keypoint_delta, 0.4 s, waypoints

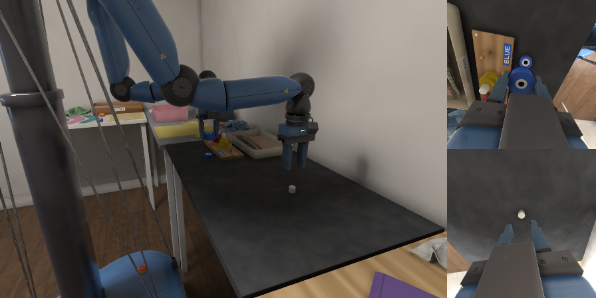R 206 288 703, 0 100 0, 94 -1 33, 38. L -63 288 1027, 0 100 0, -94 0 -34, 51. Base. Camera 1151, 0 32 95, 100 1 0

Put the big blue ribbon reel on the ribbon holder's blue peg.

R500500500 L589505509508500503497499499 B500500500
